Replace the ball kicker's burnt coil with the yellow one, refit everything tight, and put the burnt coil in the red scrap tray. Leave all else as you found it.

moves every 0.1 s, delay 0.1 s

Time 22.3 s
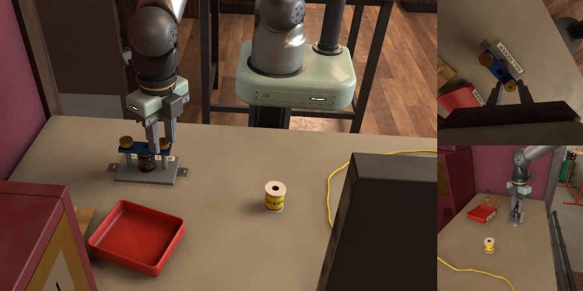C539 R470631414500600500572500569032e500527487

R500500500500558500500e509499494
R500500500500558500500
R500500500500558500500
R500500500500558500500
R500500500500558500500
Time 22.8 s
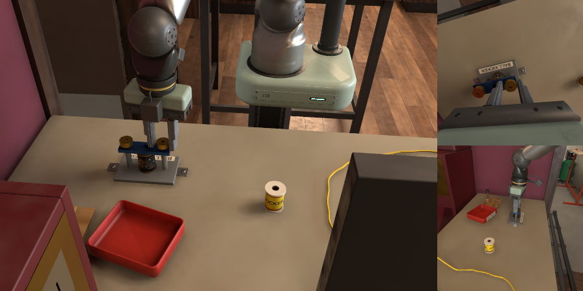C539 R470631414500600500589500454032e508526483

R500500500500559500500
R500500500500559500500
R500500500500558500500
R500500500500558500500
R500500500500558500500
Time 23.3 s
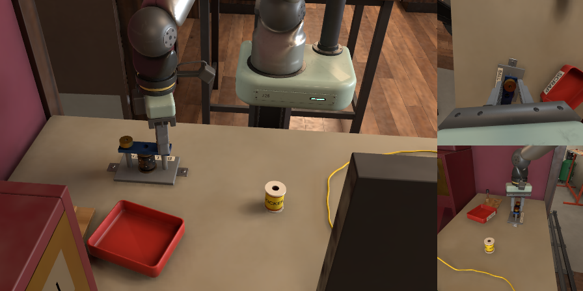C539 R470631414500600500509500400032e513526479

R500500500500559500500
R500500500500559500500
R500500500500558500500e509501494
R500500500500558500500
R500500500500555500500
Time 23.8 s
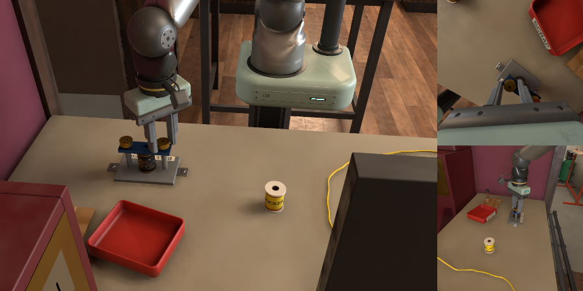C539 R470631414500600500414500449032e519527475

R500500500500539501500
R500500500500521501468
R500500500500509500500
hold
hold
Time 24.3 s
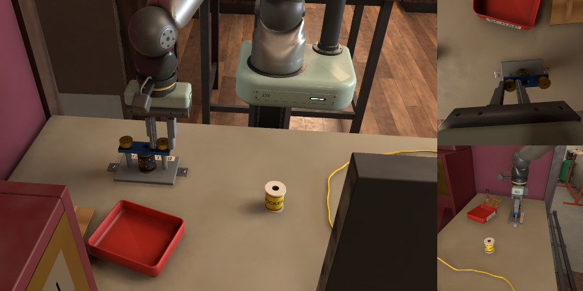C539 R470631414500600500400500510024e523528473

hold
hold
R500501500500475500500
R500501500500450500500
R499501500500442500500
R499501500500442500500
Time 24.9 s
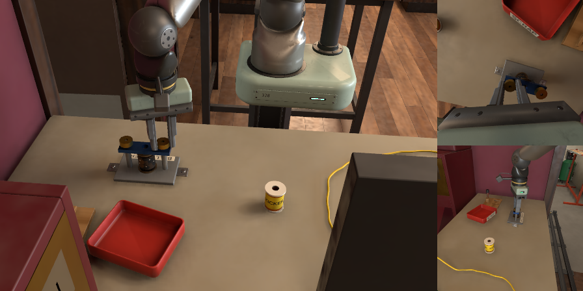C539 R470631414500600500412500452023e520527475

R499501500500442500500
R499501500500441500500
R499501500500441500500
R499501500500442500500
R500500500500441500500
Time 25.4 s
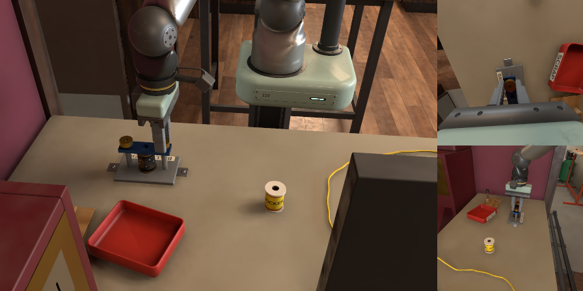C539 R470631414500600500505500400023e514526479

R500500500500441500500e485501509
R500500500500442500500
R500501500500442500500
R500500500500441500500
R500500500500441500500
